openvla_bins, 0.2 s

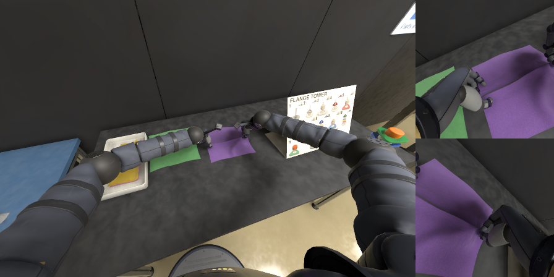R 209 -14 783, 9 70 71, -19 -69 70, 0, tips 15 39 123, 17 53 124, 6 45 62, -10 43 56, -22 41 51. L 14 27 761, 37 60 71, 19 70 -69, 18, tips 16 -26 124, 15 -75 126, 6 -43 74, -10 -40 66, -21 -39 60. Base. Head -8 46. Camera 581, 0 -70 -72

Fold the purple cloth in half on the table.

128 128 128 128 128 128 0 128 128 128 128 128 128 128 128 128 128 128 128 128 128 128 128 129 127 128 128 128 40 127 127 128 128 127 128 128 128 128 128 128 128 128 128 128 128 128 128 128 128
